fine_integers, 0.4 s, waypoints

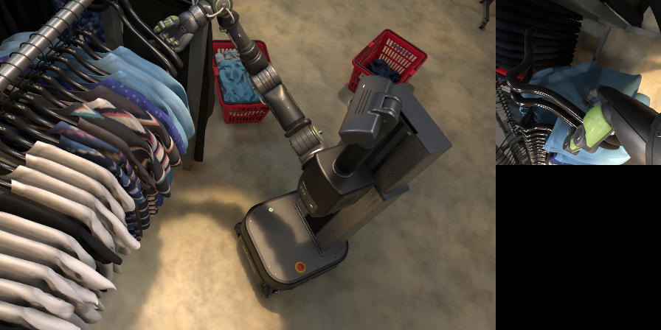R 484 -487 1050, 92 36 16, 26 -26 -93, 31, tips 18 18 101, 19 81 99, 7 50 66, -12 47 59, -26 45 53. Camera 716 322 1812, -35 -39 -85, -89 42 18
48386,-48684,105005,-13984,6361,-12575,3144,1795,1808,10097,1879,8127,9872,657,5018,6623,-1244,4657,5918,-2569,4499,5328

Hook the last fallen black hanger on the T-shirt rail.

48385,-48687,105001,-13987,6363,-12572,4231,1609,1110,10703,1676,8896,10557,658,5011,7007,-1244,4657,6318,-2541,4406,5787
